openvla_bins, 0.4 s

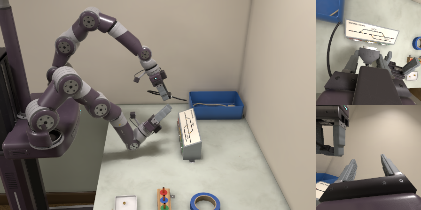R 44 17 1441, 73 -67 -16, -10 13 -99, 72. L 36 -46 1540, 44 84 33, -2 37 -93, 54. Base. Camera 958, 0 -87 -50

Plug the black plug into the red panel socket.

128 128 128 128 128 128 194 125 160 184 152 122 116 119 128 128 128
